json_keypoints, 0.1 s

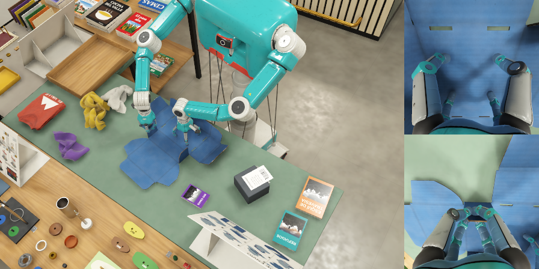R 552 -126 58, 8 1 -100, -74 67 -5, 1, tips 0 -6 123, 7 0 123, 0 8 123, -8 0 123. L 429 14 15, 0 0 -100, 67 74 0, 97, tips 0 55 124, 56 0 123, 0 -55 123, -55 0 123. Base. Camera 994 894 1501, -34 -46 -82, -72 69 -8
{"right": {"points": [542.5, -126.8, 177.9, 560.2, -132.8, 58.9, 544.4, -118.4, 57.7], "thumb": [0.0, -6.4, 123.5], "index": [6.8, 0.0, 122.7], "middle": [0.0, 8.4, 123.2], "ring": [-8.3, 0.0, 123.2]}, "left": {"points": [428.9, 14.3, 134.7, 468.5, 57.2, 14.6, 389.5, -29.4, 14.8], "thumb": [0.0, 55.4, 123.5], "index": [55.7, 0.0, 122.8], "middle": [0.0, -55.2, 123.0], "ring": [-54.5, 0.0, 123.1]}, "base": [0.0, 0.0, 0.000]}

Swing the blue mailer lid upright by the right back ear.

{"right": {"points": [524.7, -128.0, 184.9, 547.3, -134.2, 66.8, 532.6, -120.8, 65.0], "thumb": [0.0, 16.8, 106.8], "index": [-22.3, 0.0, 98.5], "middle": [0.0, -22.5, 98.4], "ring": [22.6, 0.0, 98.4]}, "left": {"points": [427.4, 15.1, 125.3, 467.1, 57.8, 5.5, 389.5, -28.1, 5.1], "thumb": [0.0, 55.3, 123.5], "index": [49.7, 0.0, 123.9], "middle": [0.0, -53.2, 123.4], "ring": [-58.4, 0.0, 123.1]}}
